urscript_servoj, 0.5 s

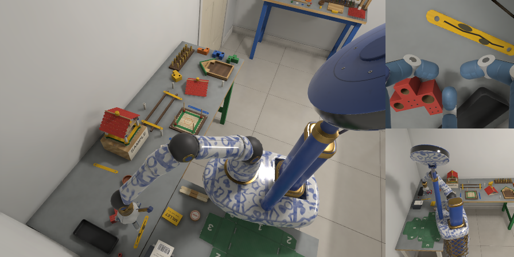R joints -33 52 1 85 -1 44 -44, 506 296 60, -1 0 -100, 21 98 0, 28, tips 0 -22 132, 19 11 133, -19 11 132. Torso joints 583. Base. Camera 212 563 1183, 9 -59 -80, -98 -19 3
servoj([-0.5706, 0.9077, 0.0212, 1.4790, -0.0181, 0.7595, -0.7615])
rq_move(205)
set_thumb([0.000, -0.022, 0.132])
set_index([0.019, 0.011, 0.133])
set_middle([-0.019, 0.011, 0.132])
set_torso([0.583])
set_base([0.000, 0.000, 0.0000])

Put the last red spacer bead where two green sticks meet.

servoj([-0.6841, 1.1693, 0.1098, 0.9688, -0.1037, 1.0059, -0.9139])
set_index([0.019, 0.010, 0.133])
